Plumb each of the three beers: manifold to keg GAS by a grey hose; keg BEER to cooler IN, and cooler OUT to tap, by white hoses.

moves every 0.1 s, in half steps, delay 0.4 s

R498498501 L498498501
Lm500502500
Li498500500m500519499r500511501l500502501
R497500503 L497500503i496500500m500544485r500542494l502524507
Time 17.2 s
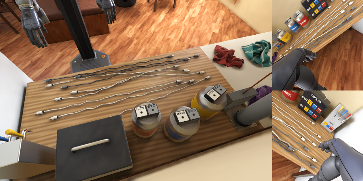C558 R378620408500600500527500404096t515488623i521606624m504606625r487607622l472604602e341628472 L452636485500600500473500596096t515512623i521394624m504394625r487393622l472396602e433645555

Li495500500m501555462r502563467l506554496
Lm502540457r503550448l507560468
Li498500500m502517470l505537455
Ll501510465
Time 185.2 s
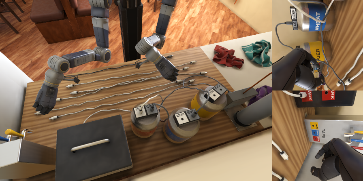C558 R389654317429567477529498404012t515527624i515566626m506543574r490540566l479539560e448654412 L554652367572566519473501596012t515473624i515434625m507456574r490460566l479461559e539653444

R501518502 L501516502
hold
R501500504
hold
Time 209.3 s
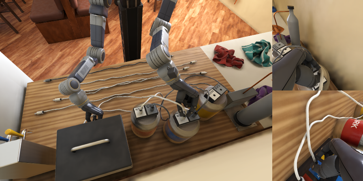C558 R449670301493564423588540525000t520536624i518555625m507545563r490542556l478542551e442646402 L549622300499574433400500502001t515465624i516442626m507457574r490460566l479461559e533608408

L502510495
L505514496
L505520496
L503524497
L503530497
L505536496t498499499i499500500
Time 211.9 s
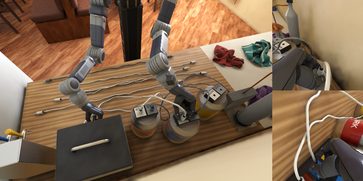C558 R449670301493564423588540525000t520536624i518555625m507545563r490542556l478542551e442646402 L549630299499574433400500502010t517472625i515438626m507456571r490460563l478460557e534611409

Ll501500501
hold
Lt499499500
hold
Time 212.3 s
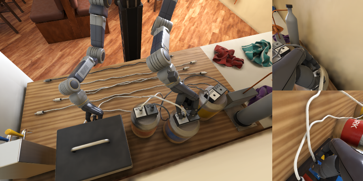C558 R449670301493564423588540525000t520536624i518555625m507545563r490542556l478542551e442646402 L549623298499574433400500502009t516471625i515437626m507456573r490460565l478461559e534605407

hold
L501504497t500494500i501506500
Lt500495499i500505499
L501504497t500489497i501511497m500500498r500499498l500500499
L503506497t500496499i500504499m499500500r500499500l500501500
L503510497t501492498i501507498m499500498r500500499l500500499
L505514496t501490497i501508497m500500497r500500497l501500497
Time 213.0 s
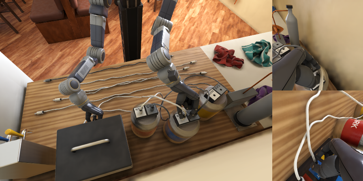C558 R449670301493564423588540525000t520536624i518555625m507545563r490542556l478542551e442646402 L549623298499574433400500502004t515467625i516439626m507456574r490460566l479461559e534605407

L503522497
L504528499503500501500i501507498m500500497r500500497
L504536499t499491497i501507498m500500497r500500497l500500498
L506542498t499490496i501508497m500500497l500500498
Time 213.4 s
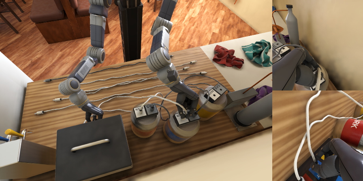C558 R449670301493564423588540525000t520536624i518555625m507545563r490542556l478542551e442646402 L549623298499574433400500502000t516461624i516446624m506456573r490460565l479461558e534606407

L506548500t498491497i501506498m500500497r500499497l500499498
L506554500t498493498i501503499m500500497r500499497l500499498
L504560499t497494498i500502500m500500497l500499498
L504562499509500501500i499501500m500500497r500499498l500499498
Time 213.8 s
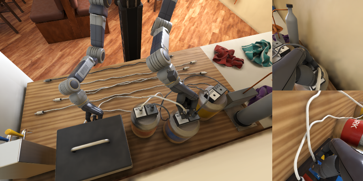C558 R449670301493564423588540525000t520536624i518555625m507545563r490542556l478542551e442645402 L549624298499573432400500502000t518460623i517449623m506456568r490460560l479461555e534607408

Li499500500m500499498
L502560499t495495499r500499499l500499499
Li499498501r499499500
Lt495493498i499500501
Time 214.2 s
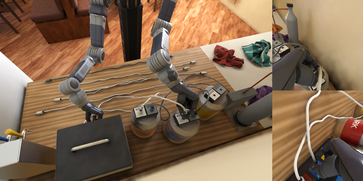C558 R448670301493563423588540525000t520536624i518555625m507545563r490542556l478542551e442645401 L550625298499572430400501502000t520461624i518451623m506456565r490459557l478459552e534609408

L500560500t496491497i500502500
L501560497t496484494i501508497l501500501
L500562496t497482493i502509496l501500500
L503562497i501509496r500499499
L507554502
L505554507
